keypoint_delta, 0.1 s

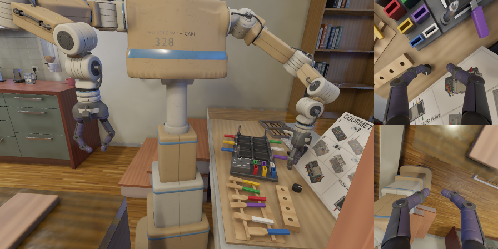R -268 287 541, 0 100 0, -97 0 -26, 23, tips 0 -20 146, 0 20 146. L 441 420 694, -2 100 2, 72 0 70, 45, tips 0 31 146, 0 -30 147. Base. Camera 515, 1 35 94, 100 -3 0

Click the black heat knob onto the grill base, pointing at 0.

R500500500496500499504500501t500501499i500500499 L501508462515500491494499502t500500500i500500500 B500500500
